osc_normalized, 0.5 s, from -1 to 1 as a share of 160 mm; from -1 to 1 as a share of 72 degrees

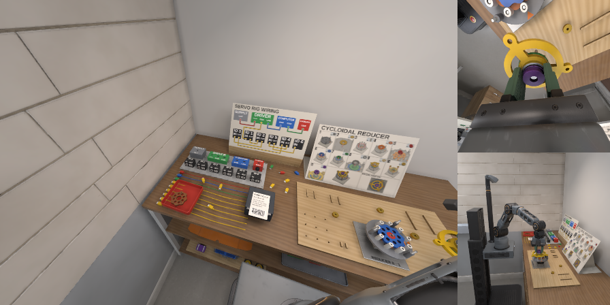R 384 -421 196, 0 0 -100, 94 -35 1, 35. Base. Head 18 42. Camera 19 192 697, 71 23 -67, 31 -95 0

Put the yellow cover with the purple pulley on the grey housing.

[0.141, 0.648, -0.029, 0.003, 0.001, 0.006, 1.00, 0.000, 0.000, 0.000, 0.000, 0.000]
